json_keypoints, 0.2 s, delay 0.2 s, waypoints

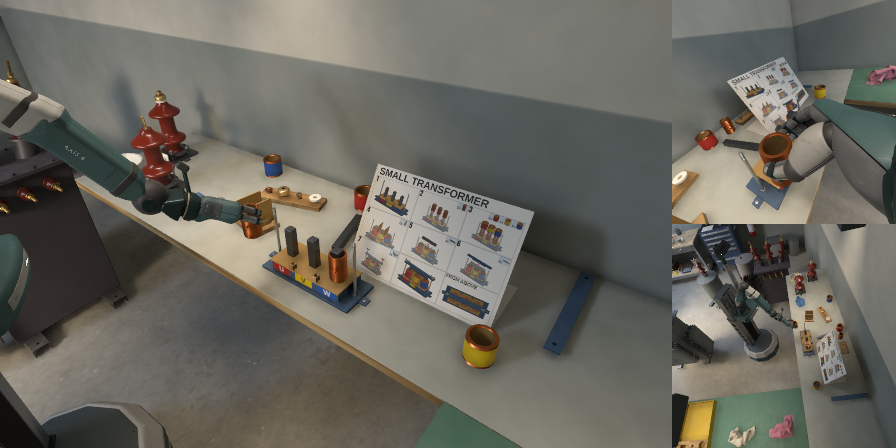R 679 -6 225, 61 50 -61, 64 -77 0, 43, tips 15 15 124, 21 73 125, 4 73 125. Base. Camera 542 -939 814, 30 76 -57, 92 -39 -4
{"arm": {"points": [605.9, -66.4, 298.4, 658.7, 18.2, 224.7, 698.7, -30.0, 224.7], "thumb": [15.0, 15.3, 124.4], "index": [21.1, 73.2, 125.4], "middle": [4.2, 72.7, 125.2]}, "base": [0.0, 0.0, 0.000]}

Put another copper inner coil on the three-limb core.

{"arm": {"points": [686.5, -57.3, 308.9, 743.4, 21.7, 234.7, 774.2, -15.2, 234.7], "thumb": [16.2, 29.3, 122.4], "index": [20.5, 64.7, 123.7], "middle": [4.0, 68.4, 123.8]}, "base": [-0.7, 0.0, 0.000]}
